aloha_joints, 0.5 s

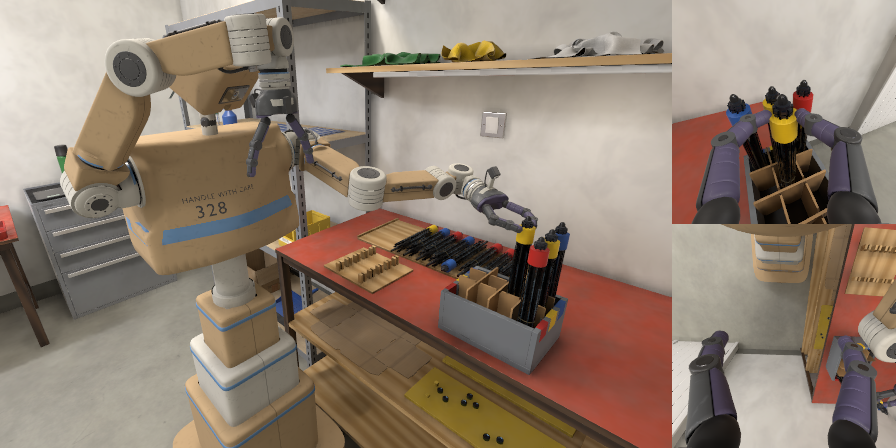R joints 154 -19 -138 56 70 95 -156, 282 34 1269, 0 0 -100, 0 100 0, 126, tips 0 -74 146, 0 74 147. L joints 78 -10 87 83 -1 -92 0, 638 425 1105, 92 -33 -22, -34 -94 0, 25, tips 0 20 145, 0 -22 146. Torso joints 519. Base. Camera 933 -395 1447, -69 61 -39, 67 74 -4
[1.361, -0.182, 1.510, 1.441, -0.016, -1.600, -0.008, 0.20, 0.000, 0.020, 0.145, 0.000, -0.022, 0.146, 2.692, -0.325, -2.414, 0.982, 1.213, 1.664, -2.720, 1.00, 0.000, -0.074, 0.146, 0.000, 0.074, 0.147, 0.519, 0.000, 0.000, 0.000]

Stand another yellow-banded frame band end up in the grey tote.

[1.349, -0.176, 1.554, 1.422, -0.031, -1.585, -0.040, 0.08, 0.000, -0.007, 0.133, 0.000, 0.018, 0.124, 2.691, -0.325, -2.414, 0.981, 1.212, 1.665, -2.721, 1.00, 0.000, -0.074, 0.146, 0.000, 0.074, 0.147, 0.519, 0.000, 0.000, 0.000]
